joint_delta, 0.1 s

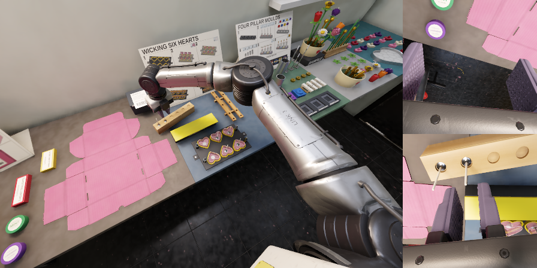R joints 93 23 -106 65 100 -78 36, 660 -168 898, -1 0 -100, 7 -100 0, 20. L joints 101 48 -93 69 95 -97 21, 621 408 1044, 0 0 -100, 0 -100 0, 94. Torso joints 265. Camera 215 -41 1400, 42 -32 -85, -61 -79 0

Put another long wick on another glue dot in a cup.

R495487502478497501493500
